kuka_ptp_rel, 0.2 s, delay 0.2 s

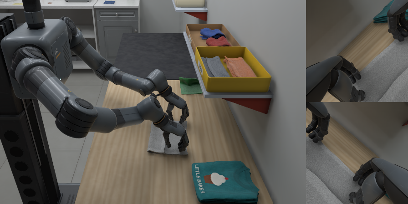R joints 59 62 -89 110 27 -54 88, 582 -157 34, 0 -1 -100, 100 0 0, 28, tips 17 25 123, 26 69 124, 6 69 124, -15 69 121. L joints 30 20 -44 93 12 -71 41, 607 30 33, -1 0 -100, -98 21 1, 27, tips 17 -25 124, 25 -69 124, 6 -69 125, -15 -69 121. Torso joints 681. Base. Camera 477 -1061 782, 1 86 -51, 100 -1 0

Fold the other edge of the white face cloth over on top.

R: PTP_REL {A1 1.07, A2 -1.20, A3 0.62, A4 -2.88, A5 3.70, A6 0.94, A7 -2.95}
R: GRIP(28.2)
L: PTP_REL {A1 2.09, A2 -0.75, A3 0.32, A4 -2.94, A5 1.31, A6 0.33, A7 -0.81}
L: GRIP(27.7)
